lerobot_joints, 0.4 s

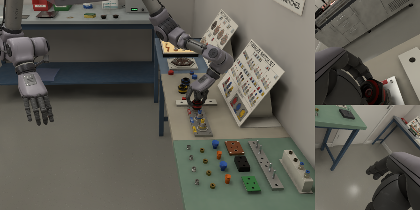R joints -22 12 135 6 -76 8, 350 -300 213, 0 0 -100, 100 0 0, 96, tips 15 -12 123, 26 105 124, 5 106 125, -16 106 122, -40 102 103. L joints 8 27 77 61 -100 -111, 368 379 62, 1 0 -100, 29 96 0, 45, tips 15 -17 124, 23 -77 125, 5 -76 125, -12 -43 56, -28 -40 51. Torso joints 694. Base. Camera 1361 -521 781, -72 49 -49, 56 83 1
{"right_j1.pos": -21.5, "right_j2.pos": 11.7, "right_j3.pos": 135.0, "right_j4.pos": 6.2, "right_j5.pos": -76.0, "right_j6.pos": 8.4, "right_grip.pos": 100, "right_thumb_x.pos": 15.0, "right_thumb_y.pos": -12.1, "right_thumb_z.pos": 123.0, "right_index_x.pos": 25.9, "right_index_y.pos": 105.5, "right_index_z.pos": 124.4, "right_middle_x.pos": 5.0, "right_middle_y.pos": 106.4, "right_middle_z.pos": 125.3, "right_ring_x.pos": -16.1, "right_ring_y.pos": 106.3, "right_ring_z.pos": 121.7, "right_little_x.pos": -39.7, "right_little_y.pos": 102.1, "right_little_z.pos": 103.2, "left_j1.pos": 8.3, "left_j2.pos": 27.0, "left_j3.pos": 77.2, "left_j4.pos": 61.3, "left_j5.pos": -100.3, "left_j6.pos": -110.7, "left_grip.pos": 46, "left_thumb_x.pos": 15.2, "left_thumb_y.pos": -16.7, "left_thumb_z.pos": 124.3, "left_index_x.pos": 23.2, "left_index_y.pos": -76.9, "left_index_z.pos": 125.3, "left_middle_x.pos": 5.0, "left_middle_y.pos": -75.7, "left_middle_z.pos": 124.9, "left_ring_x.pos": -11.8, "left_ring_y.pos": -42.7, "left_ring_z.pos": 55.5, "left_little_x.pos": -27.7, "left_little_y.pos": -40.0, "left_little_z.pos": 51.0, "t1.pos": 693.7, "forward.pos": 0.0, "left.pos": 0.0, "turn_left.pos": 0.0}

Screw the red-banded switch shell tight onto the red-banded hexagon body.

{"right_j1.pos": -21.5, "right_j2.pos": 11.8, "right_j3.pos": 135.0, "right_j4.pos": 6.4, "right_j5.pos": -76.0, "right_j6.pos": 8.5, "right_grip.pos": 100, "right_thumb_x.pos": 15.0, "right_thumb_y.pos": -12.0, "right_thumb_z.pos": 123.1, "right_index_x.pos": 25.9, "right_index_y.pos": 105.4, "right_index_z.pos": 124.4, "right_middle_x.pos": 5.0, "right_middle_y.pos": 106.3, "right_middle_z.pos": 125.3, "right_ring_x.pos": -16.1, "right_ring_y.pos": 106.2, "right_ring_z.pos": 121.8, "right_little_x.pos": -39.7, "right_little_y.pos": 102.0, "right_little_z.pos": 103.2, "left_j1.pos": 14.9, "left_j2.pos": 21.6, "left_j3.pos": 70.2, "left_j4.pos": 48.2, "left_j5.pos": -112.0, "left_j6.pos": -130.7, "left_grip.pos": 31, "left_thumb_x.pos": 16.7, "left_thumb_y.pos": -42.2, "left_thumb_z.pos": 118.3, "left_index_x.pos": 22.2, "left_index_y.pos": -61.2, "left_index_z.pos": 122.4, "left_middle_x.pos": 5.0, "left_middle_y.pos": -62.9, "left_middle_z.pos": 121.2, "left_ring_x.pos": -11.6, "left_ring_y.pos": -42.0, "left_ring_z.pos": 56.2, "left_little_x.pos": -27.3, "left_little_y.pos": -39.3, "left_little_z.pos": 51.7, "t1.pos": 693.6, "forward.pos": 0.2, "left.pos": -0.1, "turn_left.pos": 0.0}
